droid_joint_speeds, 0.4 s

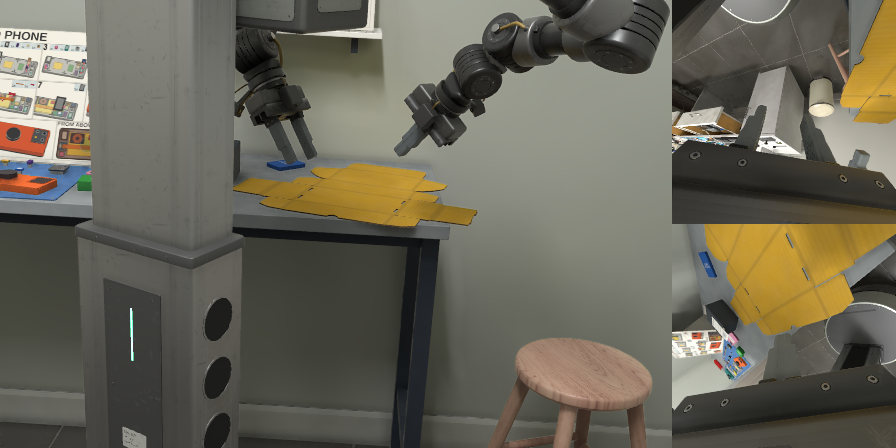R joints 55 44 -83 112 -44 -10 -30, 428 -109 146, 4 64 -76, -14 -75 -64, 0. L joints 58 26 -101 130 -46 -36 73, 260 10 145, -7 -57 -82, 99 -12 0, 45. Torso joints 884. Base. Camera -968 -765 495, 83 47 -31, 51 -86 5

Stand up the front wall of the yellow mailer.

[0.00, 0.00, 0.00, 0.00, 0.00, 0.00, 0.00, 1.00, 0.00, 0.00, 0.00, 0.00, 0.00, 0.00, 0.00, 0.59, 0.000, 0.146, 0.012, 0.444]
